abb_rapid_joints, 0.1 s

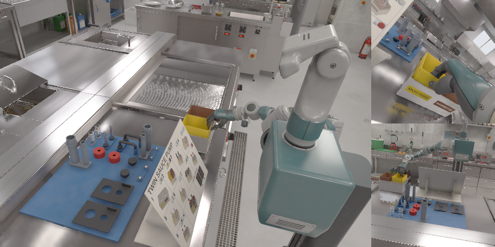R joints 117 139 -126 104 115 -29 -57, 298 -549 126, 42 -1 -91, 91 -2 42, 0, tips 15 44 123, 23 55 125, 6 55 125, -10 43 56, -22 42 51. Torso joints 850. Base. Camera 215 557 892, 16 -81 -57, -97 -24 8
MoveAbsJ [117.3,138.5,-125.8,104.0,114.6,-29.2,-56.9], vmax, fine, tool0;
g_MoveTo 0.0;
Set_thumb [15.2,43.9,122.9];
Set_index [23.1,55.0,124.9];
Set_middle [6.5,55.1,124.9];
Set_ring [-10.4,42.9,55.7];
Set_little [-22.1,42.2,50.7];
Set_torso [849.9];
Set_base [0.0,0.0,0.0];

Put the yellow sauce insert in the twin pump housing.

MoveAbsJ [117.8,138.6,-126.3,103.7,114.6,-29.1,-57.2], vmax, fine, tool0;
Set_thumb [21.5,85.1,94.8];
Set_index [17.4,26.2,108.0];
Set_middle [3.7,29.2,106.1];
Set_ring [-10.6,43.1,55.4];
Set_little [-21.7,42.2,50.6];
